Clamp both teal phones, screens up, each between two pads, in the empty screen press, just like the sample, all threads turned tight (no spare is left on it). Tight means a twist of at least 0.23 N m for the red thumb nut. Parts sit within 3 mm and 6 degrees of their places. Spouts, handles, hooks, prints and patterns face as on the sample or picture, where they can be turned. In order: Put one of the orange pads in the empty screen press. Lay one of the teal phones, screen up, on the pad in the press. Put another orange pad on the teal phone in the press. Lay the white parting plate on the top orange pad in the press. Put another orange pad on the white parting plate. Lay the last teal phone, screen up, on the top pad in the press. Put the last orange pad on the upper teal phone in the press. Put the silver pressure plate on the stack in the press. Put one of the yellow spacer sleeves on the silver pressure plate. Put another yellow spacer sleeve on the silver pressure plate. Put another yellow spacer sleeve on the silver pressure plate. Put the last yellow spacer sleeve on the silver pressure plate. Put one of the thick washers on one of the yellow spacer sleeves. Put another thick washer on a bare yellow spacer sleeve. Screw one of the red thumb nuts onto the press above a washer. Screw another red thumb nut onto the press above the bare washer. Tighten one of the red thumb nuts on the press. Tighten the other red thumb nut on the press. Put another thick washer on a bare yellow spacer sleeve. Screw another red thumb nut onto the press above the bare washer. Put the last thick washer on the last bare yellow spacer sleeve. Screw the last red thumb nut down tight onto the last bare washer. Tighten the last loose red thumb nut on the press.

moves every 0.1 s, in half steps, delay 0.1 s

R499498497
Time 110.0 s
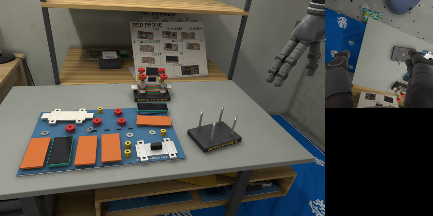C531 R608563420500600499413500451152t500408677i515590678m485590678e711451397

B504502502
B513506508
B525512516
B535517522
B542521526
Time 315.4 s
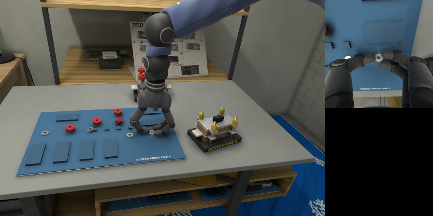C531 R501626416500600500599500511011t500480659i515514660m485514660e593490445

hold
R499492497
R499482497
R499464497i500497499m500497499
R499444497
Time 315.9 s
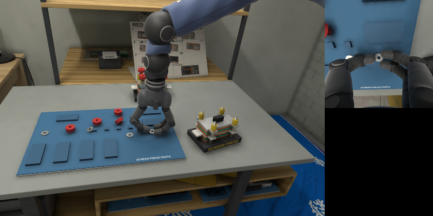C531 R501624416500600500599500511011t500481658i515514660m485514660e593490444

R499418497
R501398498e520442488
R510390499e530436487
R524394502e544440488
R546410507e566452493
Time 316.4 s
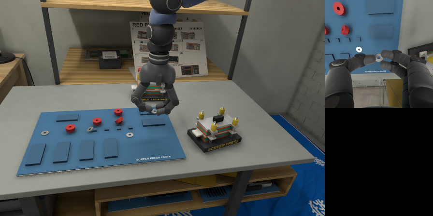C531 R502601417500600500599500511011t500481659i515514660m485513660e599477442

R570426514
R589452517
R601474520
R606490520e610504500
R606498520
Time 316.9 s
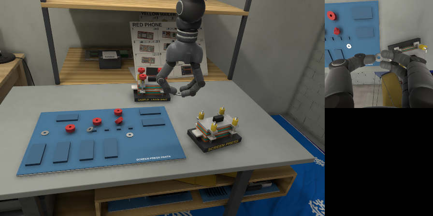C531 R524587421499600500599501511011t500481659i515514660m485513660e622469441

R604502519
R606508520
R599510519e603524488
R589512517e593522485
R573510513
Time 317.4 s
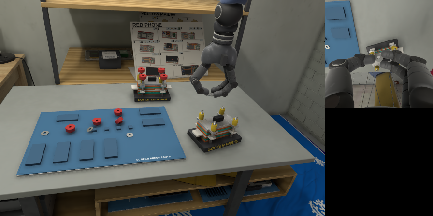C531 R551589427499600500599501511011t500481659i515514660m485513660e651473439

R557510509
R537506507
R521502503
R510500499
hold
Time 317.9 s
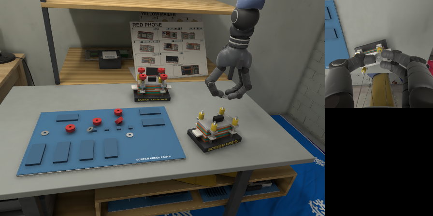C531 R562592429500600500599500511011t500481659i515514660m485513660e666478436

hold
R499496497
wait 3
R499508497
R499520497
R499530497
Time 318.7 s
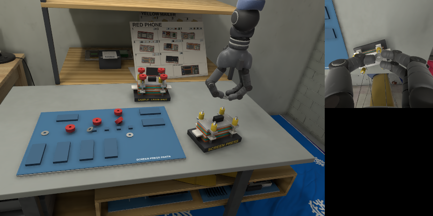C531 R562593429500600500599500511011t500481659i515514660m485513660e666478436

R499532497
R499526497e500512504
R501516498
R501506498
hold
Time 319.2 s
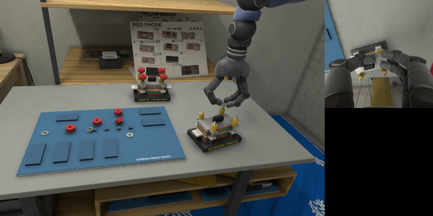C531 R563600429500600500599500511011t500481659i515514660m485513660e664481438

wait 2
R497498496
R497502496
R499506497
R499506497
R499506497
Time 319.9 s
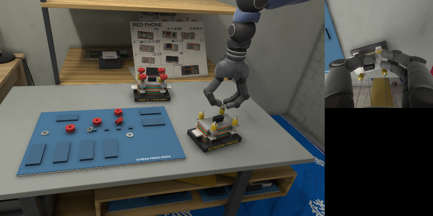C531 R562601429500600500599500511011t500481659i515514660m485513660e664482438

R499506497
R499506497
R499504497
R502502497
R502500497
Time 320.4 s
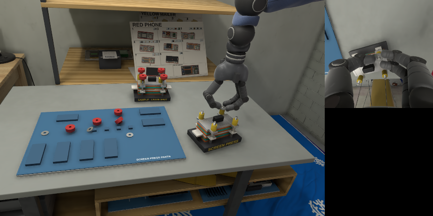C531 R562604429500600500599500511011t500481659i515514660m485513660e663483439

hold
R499498497
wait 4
Rt500501500i500498499m500498499
Rt500501500i500499500m500499500
Rt500498500i500502500m500502500
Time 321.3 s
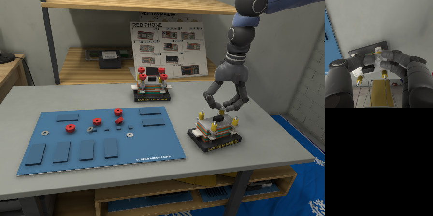C531 R563604429500600500599500511011t500480659i515514660m485513660e664483439

Rt500497500i500503500m500504500
Rt500495500i500505500m500505500
Rt500493500i500510500m500510500
Rt500496500
hold
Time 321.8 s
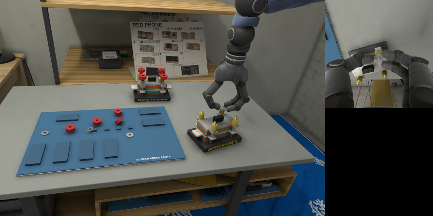C531 R563604429500600500599500511021t500475659i515519660m485519660e664483439

Ri500502500
hold
hold
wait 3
R499484497t500498500i500503500m500503500
R497466496
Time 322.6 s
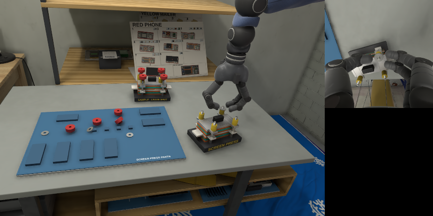C531 R563604429500600500599500511029t500473659i515525660m485525660e664483439

R491440495
R477422492t500499500e491460491
R447430484500502500500e453454499
R414450477501504498500e416458511
R393476475501508498500e392470518
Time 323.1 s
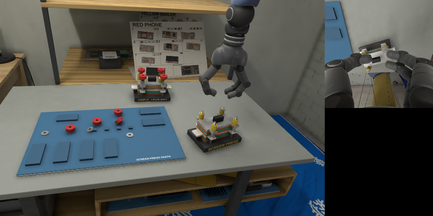C531 R555589427500600500599500510034t500471659i515527660m485527660e660475437

R387492473500512500500e386480516
R388500472499514502500e387492515
R390502471499516502500e387498510
R390508471501518503500e389502507
R390520471501518503500e388512504
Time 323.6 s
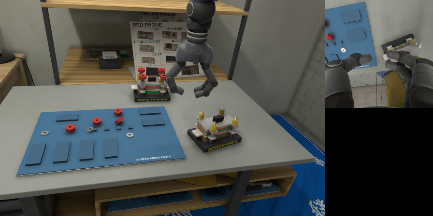C531 R526588421501600500600499498034t500471659i515527660m485527660e629469441

R396532474501516503500e392524504
R399546476499516502500e395534503
R407558478499518502500
R414566477502516501500
R420570479502514501500
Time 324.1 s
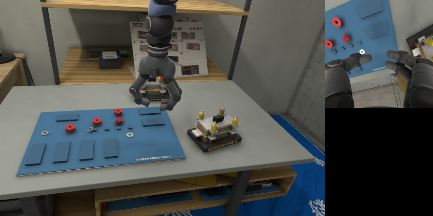C531 R499600415501600499598499482034t500471659i515527660m485527660e599474441

R428568481501512503500
R442558486501510503500
R456546489501508503500
R469530490e466524495
R482516495502502501500
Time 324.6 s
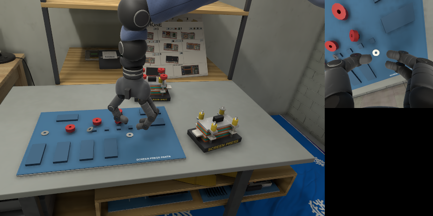C531 R483616412501600499596499473034t500471659i515527660m485527660e579486440

R491504495
R497502496
hold
hold
hold
hold
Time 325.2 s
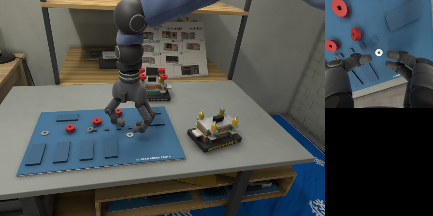C531 R481617411501600500596499473034t500471659i515527660m485527660e576487439

hold
R501500498
R500502500
R498506499
R499508497
R499510497
R499510497
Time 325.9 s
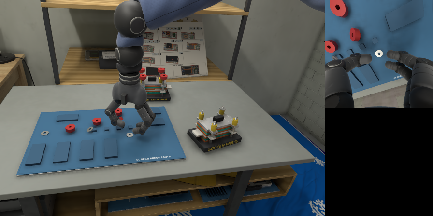C531 R481619411501600500596499473034t500471659i515527660m485527660e576488439

R498508499
R498508499
R498508499
R499508497
R499508497
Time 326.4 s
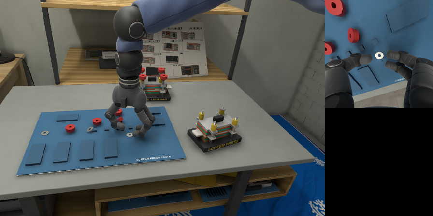C531 R481622412501600500596499473034t500471659i515527660m485527660e575491440

R499508497
R499510497
R499510497
R500508496
R499508497
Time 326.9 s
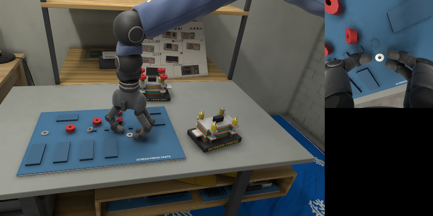C531 R481625412501600500596499473034t500471659i515527660m485527660e574493440

hold
R499498497
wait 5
Rt500502500i500498500m500498500
R501498498t500505500i500495500m500495500
Rt500505500
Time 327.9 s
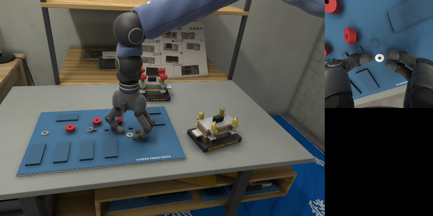C531 R481626411501600500596499473032t500472659i515527660m485527660e574493440

Rt500504500i500495500m500495500
Ri500495500m500495500
R499500497500502500500t500502500i500495500m500495500
Rt500503500i500495500m500495500
Rt500503500i500495500m500495500
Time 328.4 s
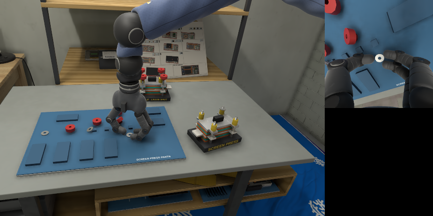C531 R481626412500600500596500472019t500477659i515519660m485519660e574493440

Rt500504500i500495500m500495500
Rt500504500i500495500m500495500
R501498498t500504500i500495500m500495500
Rt500500499i500499500m500500499
Rt500502498i500498498m500499498
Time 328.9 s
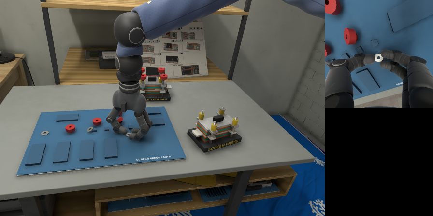C531 R481626412500600500596500472011t500480659i515514661m485514661e574493440

Rt500503498m500498498
R499500497t500504499i500498499
Rm500497500
hold
Rm500497499
Ri500497499
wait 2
R499492497
R499482497
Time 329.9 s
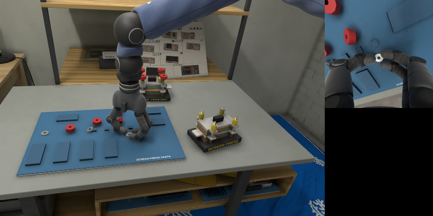C531 R481626412500600500596500472010t500481659i515514660m485514660e574494440

R499460497
R502436497
R502410497
R504392497e523436492
R515388494e530434491
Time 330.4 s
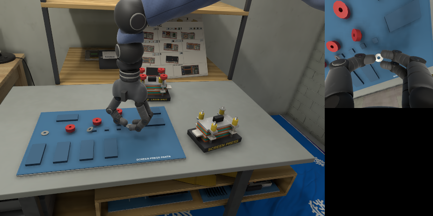C531 R481614412500600500596500472010t500481659i515513660m485514660e577486440

R532392492e546438496
R558412491e567452503
R584434489e584456506
R603462488e591450501
R611480486e596456501
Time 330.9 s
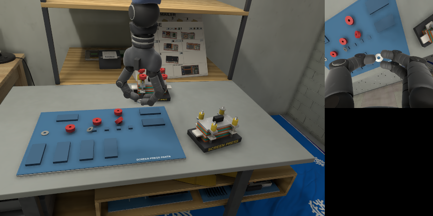C531 R493589410500600500596500472010t500481659i515513660m485514660e592470439

R613494483e599482507
R612500484e603504512
R613506485e604512510
R613506485e606514507
R609510485e603518505
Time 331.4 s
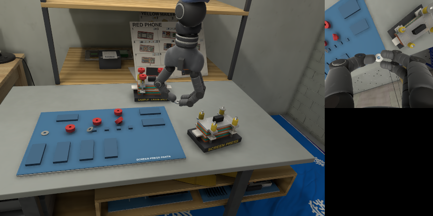C531 R522587407500600500596500472010t500481659i515513660m485514660e619465440

R599512487e595522502
R585514488e582520500
R565512490
R543508492
R524504495
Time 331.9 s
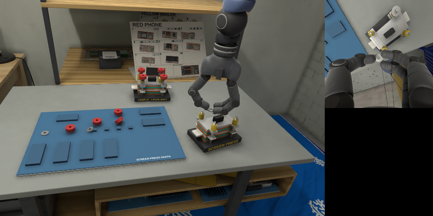C531 R546591404500600500596500472010t500481659i515513660m485514660e641469440

R511500497
R504498497
hold
hold
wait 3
R499508497
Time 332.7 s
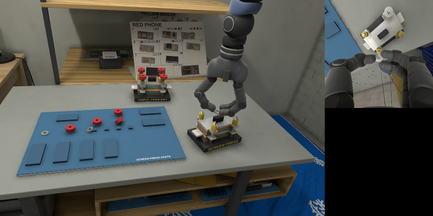C531 R550592404500600500596499472010t500481659i515513660m485514660e645470439

R499520497
R499530497
R499534497
R500528496
R502516497502500501500
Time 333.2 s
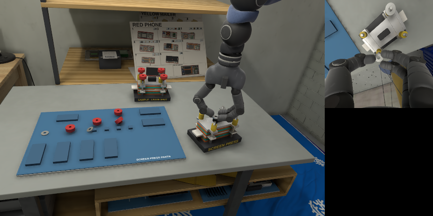C531 R550598404501600500596499472010t500481659i515513660m485514660e643474441

R502506497
R499500497e507500499
hold
hold
hold
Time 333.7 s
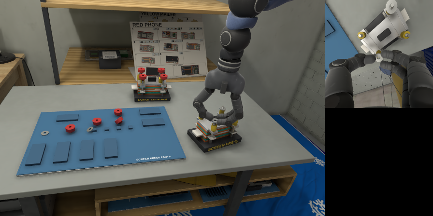C531 R550600404500600500596500472010t500481659i515513660m485514660e642475441

hold
R499500497
R499502497
R499504497
R499506497
R502508497
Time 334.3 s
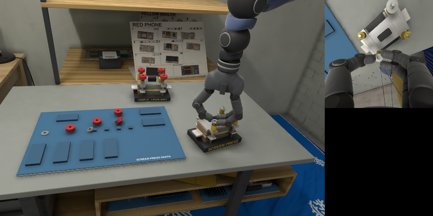C531 R550601404500600500596500472010t500481659i515513660m485514660e642475442

R499494497t500503498i500497499m500497499
R499490497
hold
hold
hold
hold
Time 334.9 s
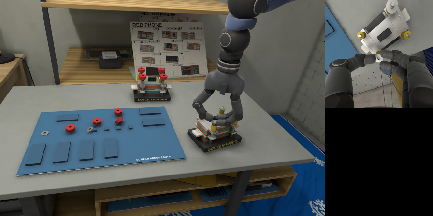C531 R550601404500600500596500472009t500481659i515513660m485513660e642476442

R499494497
R499492497
R500492496
R500494496
hold
hold
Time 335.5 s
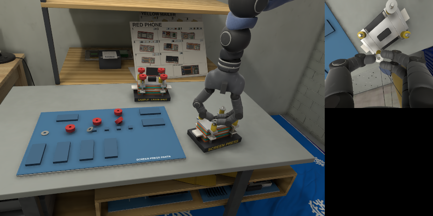C531 R550600404500600500596500472009t500481659i515513660m485513660e642475442

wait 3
R498498499
R498502499
R500504500
R501506498
R499506497
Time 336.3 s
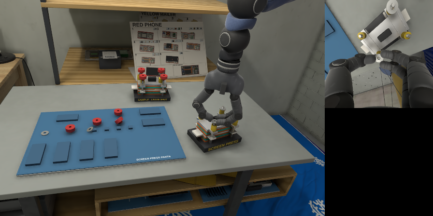C531 R550601404500600500596500472009t500481659i515513660m485513660e642476442

R499508497
R499506497
R501504498
R501502498
R499502497
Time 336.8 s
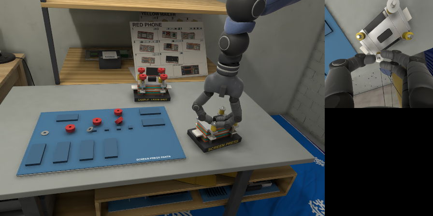C531 R550604404500600500596500472009t500481659i515513660m485513660e642477442

R499500497
hold
hold
hold
hold
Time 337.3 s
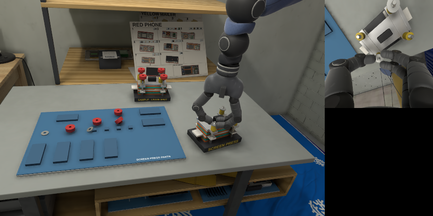C531 R550604404500600500596500472009t500481659i515513660m485513660e642478442

hold
hold
hold
hold
hold
hold
R500498496
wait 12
R501496498
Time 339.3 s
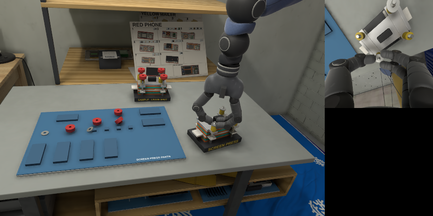C531 R550604404500600500596500472009t500481659i515513660m485513660e642478443

hold
hold
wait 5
Rt500502499i500498499m500499500
Rt500501500i500500501m500499500
Rt500498500i500502500m500502500
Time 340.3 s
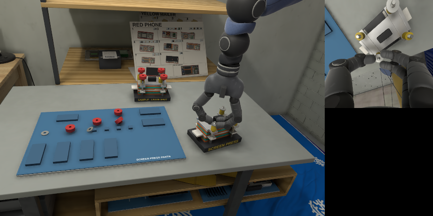C531 R550604404500600500596500472009t500481659i515512660m485513660e642478442

Rt500497500i500503500m500503500
Rt500495500i500505500m500505500
Rt500492500i500511500m500510500
Rt500495500m500509500
Rt500498500
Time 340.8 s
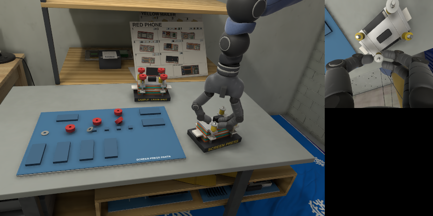C531 R550604404500600500596500472024t500474659i515520660m485520660e642478442

hold
hold
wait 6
R500488496t500498500i500503500m500503500
R500476496
R499456497e519476490
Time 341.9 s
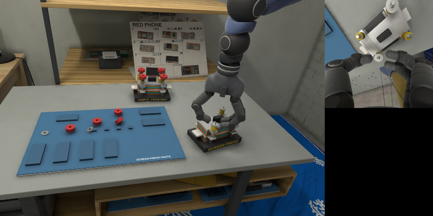C531 R550603404500600500596500472031t500473659i515526661m485526660e642477442

R499442497t500499500e521468487
R499440497e521470487
R499446497e520476488
R499460497
R499474497
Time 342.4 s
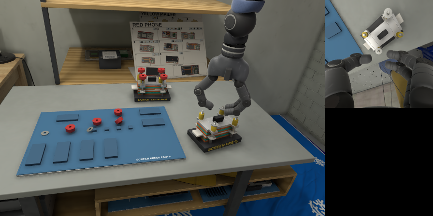C531 R550589404500600500596500472033t500472659i515528661m485527660e646470439

R499488497
R499494497
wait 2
R499498497t500497502i500502502m500503502
Rt500484513i500516512m500516512
Rt500463520i500539519m500539520
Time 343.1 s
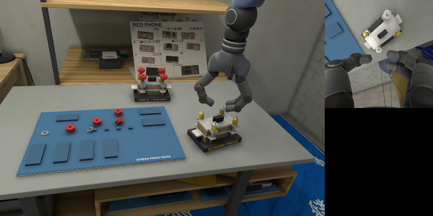C531 R550587404500600500596500472034t500471659i515528661m485528661e646468438

Rt500451515i500548515m500548515
Rt500458505i500540505m500541505
hold
Rt500486497i500514498m500514498
hold
